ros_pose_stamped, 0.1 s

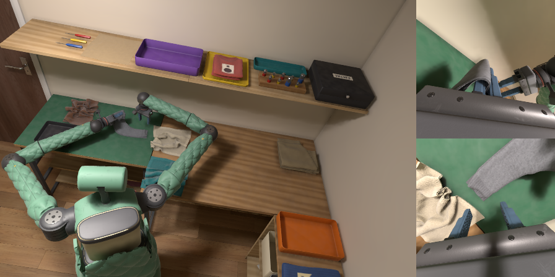R 742 -354 117, 0 0 -100, 75 66 0, 60. L 829 -204 139, 46 -89 -6, -59 -35 73, 4. Base. Camera -683 -39 1547, 58 -36 -73, -38 -91 15
right_pose: {position: {x: 0.7419, y: -0.3536, z: 0.1174}, orientation: {x: 0.411, y: 0.912, z: 0.001, w: 0.001}}
right_gripper: {position: 0.0602}
left_pose: {position: {x: 0.8292, y: -0.2041, z: 0.1391}, orientation: {x: 0.720, y: -0.101, z: 0.396, w: 0.560}}
left_gripper: {position: 0.0042}
base: {forward: 0.0000, left: 0.0000, turn_left: 0.000}

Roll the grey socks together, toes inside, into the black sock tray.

right_pose: {position: {x: 0.7418, y: -0.3537, z: 0.1176}, orientation: {x: 0.411, y: 0.912, z: 0.001, w: 0.001}}
left_pose: {position: {x: 0.8300, y: -0.2070, z: 0.1393}, orientation: {x: 0.710, y: -0.157, z: 0.438, w: 0.529}}
left_gripper: {position: 0.0029}
